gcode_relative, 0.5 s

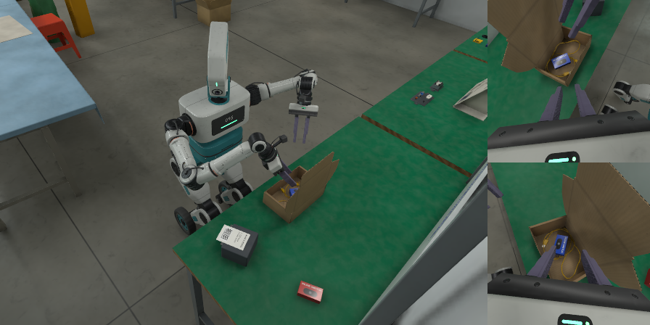R 568 -5 987, 36 49 -80, 85 -52 7, 64. L 444 184 1011, 36 -37 -86, -78 -63 -6, 32. Base. Camera 1097 -789 2004, -51 48 -71, 66 75 4

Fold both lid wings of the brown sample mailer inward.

T1 G91 G1 X49.4 Y-87.5 Z48.1 A-17.1 B-3.2 C18.8 S51.6
T2 G91 G1 X98.2 Y34.9 Z34.4 A12.8 B-3.1 C-17.9 S45.1
